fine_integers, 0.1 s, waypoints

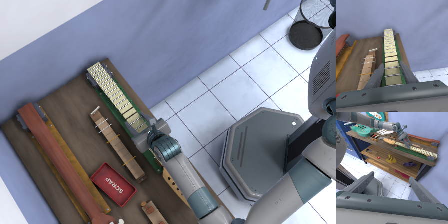R 394 -252 280, 15 73 -67, 96 -28 -9, 128. L 711 215 69, 60 -50 -62, -64 -76 0, 57. Base. Camera 495 630 1318, 8 -35 -93, -98 -22 0
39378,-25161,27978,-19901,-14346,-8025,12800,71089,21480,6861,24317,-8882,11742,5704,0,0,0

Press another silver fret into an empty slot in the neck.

39383,-25116,27975,-19902,-14350,-8041,12800,71092,21461,6857,24332,-8898,11744,4705,-22,81,2
